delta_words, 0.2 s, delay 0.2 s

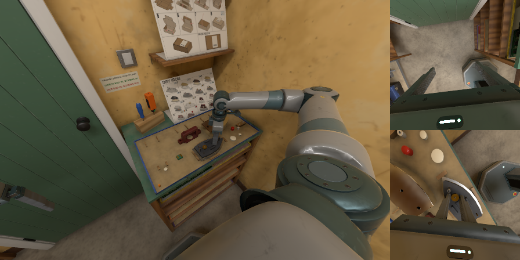R 113 561 486, 0 100 0, -16 0 -99, 28. L -533 478 89, 0 100 0, 83 0 56, 128. Base. Head -34 44. Camera 621, 0 70 71, 100 0 0

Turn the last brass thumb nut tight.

R right 1 near 3 ccw 60 L right 0 B500500500
